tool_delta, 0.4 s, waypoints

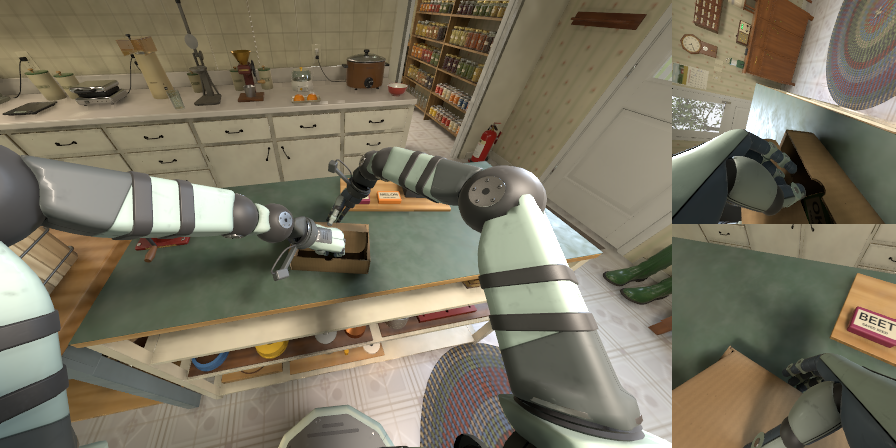R -16 450 463, -53 66 -53, -3 62 79, 80, tips 13 -8 104, 18 86 105, 2 83 106, -12 85 102. L -11 447 345, 1 92 38, -100 3 -5, 2, tips 11 -27 105, 17 -51 105, 5 -32 90, -8 -30 87. Base. Camera 545, 0 71 71, 100 0 0

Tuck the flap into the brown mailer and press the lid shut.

R500498502501500501497t499501500i500500500m501495500r501491502 L492500511499512500498t499498500i501501500m500501499r499495505 B500500500
